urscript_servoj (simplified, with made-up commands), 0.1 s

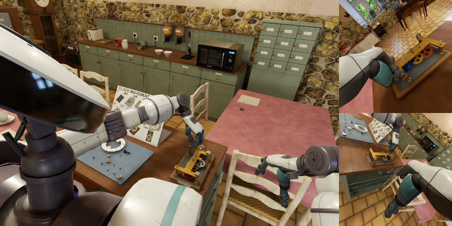R joints 10 55 26 124 75 -89 -10, 497 -457 249, -1 0 -100, 87 50 -1, 119, tips 21 -14 152, 30 130 154, 6 130 155. L joints 85 0 -67 32 101 -81 -87, 828 -116 99, 0 -5 -100, 36 93 -4, 0, tips 23 -54 149, 33 -66 154, 8 -62 151. Torso joints 542. Base. Camera -108 -245 837, 83 25 -50, 31 -95 3
right: servoj([0.1773, 0.9535, 0.4468, 2.1630, 1.3093, -1.5593, -0.1744])
right: rq_move(0)
right: set_thumb([0.021, -0.014, 0.152])
right: set_index([0.030, 0.130, 0.154])
right: set_middle([0.006, 0.130, 0.155])
left: servoj([1.4857, 0.0084, -1.1708, 0.5623, 1.7639, -1.4132, -1.5146])
left: rq_move(255)
left: set_thumb([0.023, -0.054, 0.149])
left: set_index([0.033, -0.066, 0.154])
left: set_middle([0.008, -0.062, 0.151])
set_torso([0.542])
set_base([0.000, 0.000, 0.0000])

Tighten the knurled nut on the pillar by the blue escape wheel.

right: servoj([0.1738, 0.9517, 0.4523, 2.1683, 1.3098, -1.5608, -0.1728])
left: servoj([1.4834, 0.0210, -1.1763, 0.5876, 1.7613, -1.4240, -1.4935])
left: set_thumb([0.024, -0.063, 0.146])
left: set_index([0.031, -0.055, 0.150])
left: set_middle([0.008, -0.058, 0.150])
set_base([0.000, 0.000, -0.0004])
